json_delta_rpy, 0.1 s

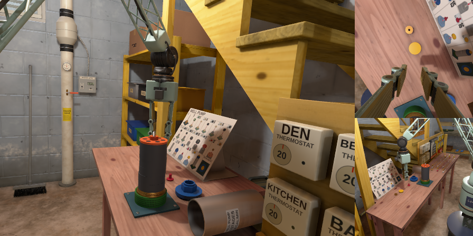R 402 -607 151, -2 1 -100, -55 -84 0, 39. Camera -472 -287 386, 90 -41 -15, -40 -91 7

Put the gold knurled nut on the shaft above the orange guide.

{"arm": {"position": {"x": 20.7, "y": -5.4, "z": -10.6}, "rotation": {"roll": 0.0, "pitch": 0.1, "yaw": 4.7}}}
